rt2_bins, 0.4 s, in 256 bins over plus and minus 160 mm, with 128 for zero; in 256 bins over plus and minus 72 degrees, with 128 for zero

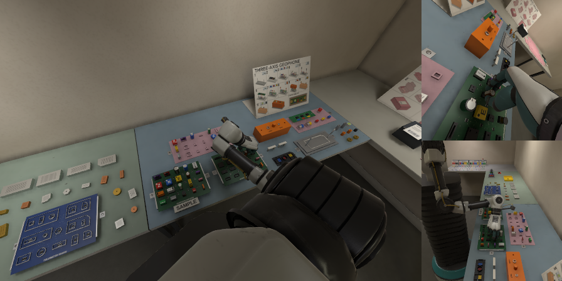R 281 -494 52, -8 2 -100, -40 -92 1, 10, tips 15 33 124, 24 57 126, 6 59 125, -10 43 56, -22 42 51. Base. Head -41 52. Camera 47 -55 737, 47 -41 -78, -66 -75 0

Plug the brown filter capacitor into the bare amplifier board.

0 127 128 126 128 127 128 255 128 128 128 128 128 128 128 128 128 128 128 128 128 128 128 128 128 128 128 128
